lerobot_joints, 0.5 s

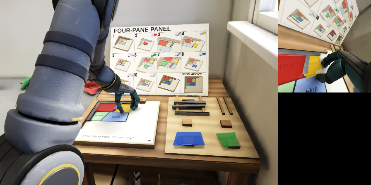R joints 28 32 41 111 103 -52 -68, 514 -20 891, -1 0 -100, 64 -77 -1, 30, tips 13 18 104, 20 61 105, 5 61 105. Torso joints 539. Base. Camera -120 -180 1269, 88 16 -44, 14 -99 -7
{"j1.pos": 27.9, "j2.pos": 32.2, "j3.pos": 41.5, "j4.pos": 111.1, "j5.pos": 102.8, "j6.pos": -51.6, "j7.pos": -67.8, "grip.pos": 38, "thumb_x.pos": 12.7, "thumb_y.pos": 17.9, "thumb_z.pos": 104.5, "index_x.pos": 20.2, "index_y.pos": 61.1, "index_z.pos": 105.2, "middle_x.pos": 5.3, "middle_y.pos": 60.6, "middle_z.pos": 105.3, "t1.pos": 539.1, "forward.pos": 0.0, "left.pos": 0.0, "turn_left.pos": 0.0}

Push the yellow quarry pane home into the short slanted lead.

{"j1.pos": 26.8, "j2.pos": 33.6, "j3.pos": 41.3, "j4.pos": 109.0, "j5.pos": 102.8, "j6.pos": -52.5, "j7.pos": -68.3, "grip.pos": 38, "thumb_x.pos": 12.9, "thumb_y.pos": 17.7, "thumb_z.pos": 104.5, "index_x.pos": 20.2, "index_y.pos": 61.1, "index_z.pos": 105.1, "middle_x.pos": 5.3, "middle_y.pos": 60.7, "middle_z.pos": 105.2, "t1.pos": 539.1, "forward.pos": 0.0, "left.pos": 0.0, "turn_left.pos": 0.0}
